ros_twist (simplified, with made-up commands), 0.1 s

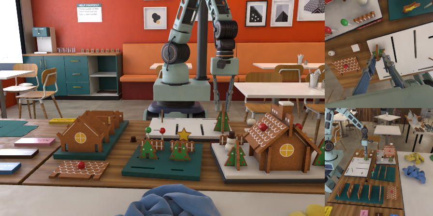R 373 181 124, -1 0 -100, -2 -100 0, 25. Base. Camera 1452 14 382, -97 -6 -24, -6 100 -1

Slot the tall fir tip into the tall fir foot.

twist: {linear: {x: 0.000, y: 0.001, z: 0.100}, angular: {x: 0.00, y: 0.00, z: 0.00}}
gripper: {position: 0.025}
cmd_vel: {linear: {x: 0.000, y: 0.000}, angular: {z: 0.00}}
